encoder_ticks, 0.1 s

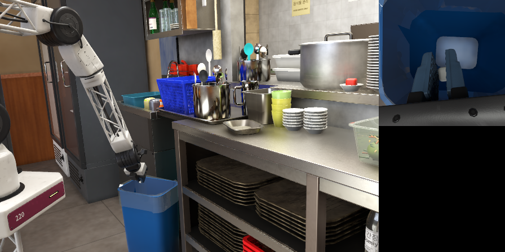R joints -69 -1 91 68 -37 -18 -159, 240 684 496, 3 61 -80, 100 -5 0, 13. Camera 896 -806 1085, -25 95 -21, 97 24 -6
1258,2041,3085,2820,1630,1845,242,13

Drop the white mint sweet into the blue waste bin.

1258,2042,3085,2820,1630,1845,242,45
